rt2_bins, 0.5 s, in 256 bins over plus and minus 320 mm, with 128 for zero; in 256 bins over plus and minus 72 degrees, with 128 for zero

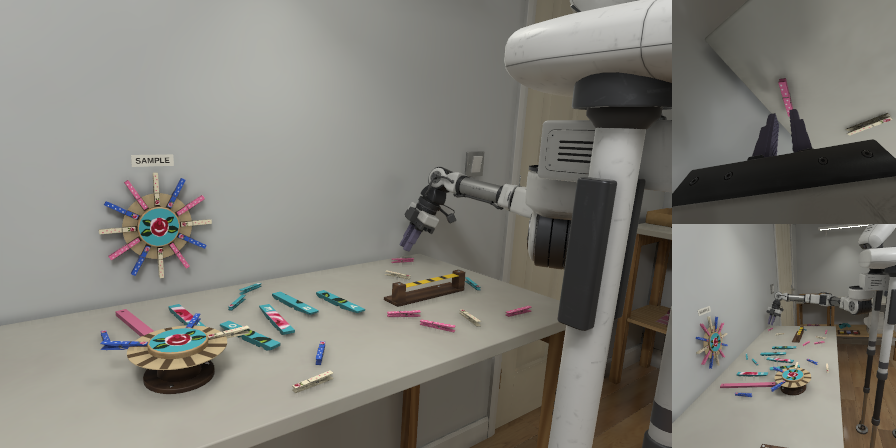R 869 -241 54, 30 31 -90, -93 28 -22, 17. Base. Camera -153 702 398, 81 -55 -20, -55 -83 2

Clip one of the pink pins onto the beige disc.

0 129 133 120 128 128 128 215 128 128 128
